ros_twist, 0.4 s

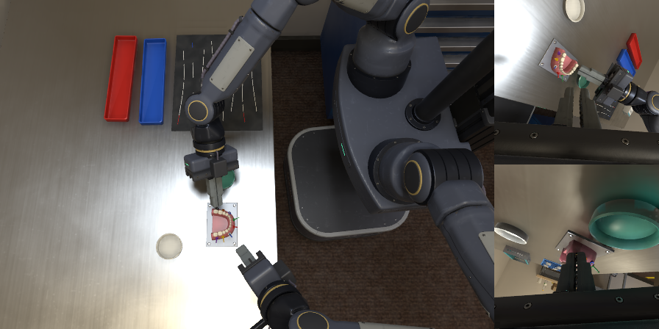R 515 175 38, 1 76 -65, -89 -29 -36, 2. L 462 310 159, 34 -61 -71, 35 -62 70, 8. Camera 461 345 860, -3 -29 -96, -99 10 0

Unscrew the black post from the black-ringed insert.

right_twist: {linear: {x: 0.000, y: 0.000, z: 0.000}, angular: {x: -0.01, y: -1.56, z: 1.32}}
right_gripper: {position: 0.000}
left_twist: {linear: {x: 0.000, y: 0.000, z: 0.000}, angular: {x: 0.00, y: 0.00, z: 0.00}}
left_gripper: {position: 0.009}
